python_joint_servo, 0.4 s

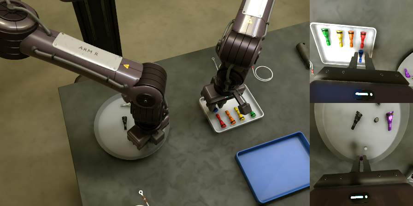R joints 91 -1 -111 61 -72 10 128, 542 22 35, 0 0 -100, -43 90 0, 9. L joints 96 45 -115 91 -71 6 -42, 496 256 35, -5 0 -100, 3 -100 0, 21. Torso joints 725. Base. Camera 837 -70 824, -45 17 -88, 32 95 1
right.servo_j([1.585, -0.021, -1.934, 1.058, -1.253, 0.180, 2.237])
right.gripper.move(0.009)
left.servo_j([1.673, 0.778, -2.004, 1.589, -1.244, 0.099, -0.738])
left.gripper.move(0.021)
torso.move(0.725)
base.move(0.000, 0.000, 0.000)

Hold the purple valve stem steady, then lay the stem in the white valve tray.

right.servo_j([1.674, 0.142, -1.923, 1.303, -1.169, 0.213, 2.011])
right.gripper.move(0.000)
left.servo_j([1.766, 0.761, -2.031, 1.685, -1.256, 0.137, -0.962])
left.gripper.move(0.024)
torso.move(0.724)
